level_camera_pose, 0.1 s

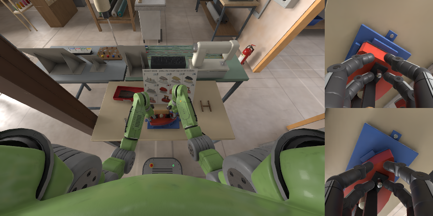R 76 736 368, -9 99 -6, 50 -1 -86, 15, tips 18 -16 147, 18 15 147, -18 15 147, -18 -16 147. L -87 734 346, 10 99 6, -51 0 86, 15, tips 18 15 147, 18 -15 147, -18 -16 146, -18 16 147. Base. Head 0 60. Camera 827, 0 87 50, 100 0 0
R519684342491599494550499414015t500500500i500500500m500500500r500500500 L478684336510599506449500586015t500500500i500500500m500500500r500500500 B500500500 E500500

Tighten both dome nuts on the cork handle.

R518684343493599491580500439015t500499500 L479684335507599509420500560014i500499500 E500499
